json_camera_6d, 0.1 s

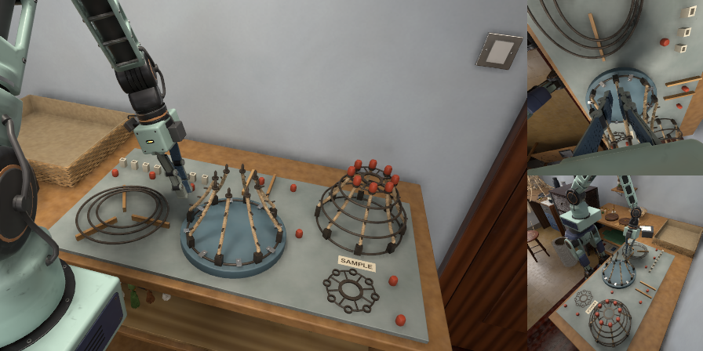R -191 30 882, 22 83 52, 20 -56 81, 14. Base. Camera 686, 8 -82 -57
{"arm": {"position": [-0.191, 0.030, 0.882], "rotation": [-0.956, 0.075, 0.285, 0.197, -0.556, 0.807], "gripper": 0.014}, "base": [0.000, 0.000, 0.000]}

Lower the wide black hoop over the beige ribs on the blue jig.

{"arm": {"position": [-0.235, 0.033, 0.864], "rotation": [-0.984, 0.062, 0.167, 0.103, -0.569, 0.816], "gripper": 0.014}, "base": [0.000, 0.000, 0.000]}
